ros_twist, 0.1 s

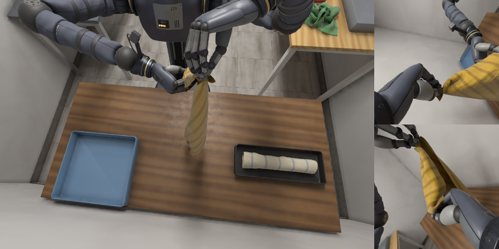R 480 123 388, -33 91 -24, 94 34 -1, 0, tips 14 38 125, 20 51 126, 3 47 125, -12 47 122, -28 48 109. L 590 139 564, 65 -18 -74, 5 98 -20, 0, tips 14 -39 125, 18 -51 126, 3 -53 125, -12 -47 122, -27 -49 110. Base. Camera 815 125 877, -32 -4 -95, -4 100 -3

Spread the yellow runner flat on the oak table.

right_twist: {linear: {x: 0.075, y: -0.096, z: 0.004}, angular: {x: -0.41, y: -0.13, z: -0.15}}
right_gripper: {position: 0.000}
right_thumb: {thumb_x: 0.000, thumb_y: 0.000, thumb_z: 0.000}
right_index: {index_x: 0.000, index_y: 0.000, index_z: 0.000}
right_middle: {middle_x: 0.000, middle_y: 0.000, middle_z: 0.000}
right_ring: {ring_x: 0.000, ring_y: 0.000, ring_z: 0.000}
right_little: {little_x: 0.000, little_y: 0.000, little_z: 0.000}
left_twist: {linear: {x: 0.053, y: 0.009, z: -0.015}, angular: {x: -0.45, y: 0.15, z: 0.54}}
left_gripper: {position: 0.000}
left_thumb: {thumb_x: 0.000, thumb_y: 0.000, thumb_z: 0.000}
left_index: {index_x: 0.000, index_y: 0.000, index_z: 0.000}
left_middle: {middle_x: 0.000, middle_y: 0.000, middle_z: 0.000}
left_ring: {ring_x: 0.000, ring_y: 0.000, ring_z: 0.000}
left_little: {little_x: 0.000, little_y: 0.000, little_z: 0.000}
cmd_vel: {linear: {x: 0.000, y: 0.000}, angular: {z: 0.00}}
